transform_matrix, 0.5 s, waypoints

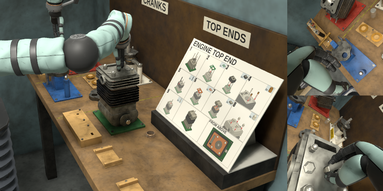R 580 -74 1010, 0 -2 -100, 51 86 -2, 11, tips 13 28 103, 20 53 105, 5 51 104. L 454 228 1048, -1 -42 -91, 0 -91 42, 32, tips 13 -16 105, 20 -61 105, 5 -62 105. Base. Camera 96 -1165 1477, 42 79 -44, 89 -46 2
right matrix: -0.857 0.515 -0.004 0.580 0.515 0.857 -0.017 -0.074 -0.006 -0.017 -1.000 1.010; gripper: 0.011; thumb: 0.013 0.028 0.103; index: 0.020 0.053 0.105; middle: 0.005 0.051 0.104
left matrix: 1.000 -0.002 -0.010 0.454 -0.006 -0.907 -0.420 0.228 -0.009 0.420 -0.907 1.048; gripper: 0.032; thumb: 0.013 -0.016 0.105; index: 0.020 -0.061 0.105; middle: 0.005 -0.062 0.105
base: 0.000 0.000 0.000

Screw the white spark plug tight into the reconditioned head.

right matrix: 0.068 0.998 -0.004 0.580 0.998 -0.068 -0.002 -0.073 -0.002 -0.004 -1.000 1.010; gripper: 0.000; thumb: 0.014 0.038 0.101; index: 0.019 0.046 0.103; middle: 0.005 0.046 0.103
left matrix: 1.000 -0.002 -0.011 0.455 -0.006 -0.907 -0.421 0.230 -0.009 0.421 -0.907 1.047; gripper: 0.033; thumb: 0.012 -0.016 0.105; index: 0.020 -0.061 0.106
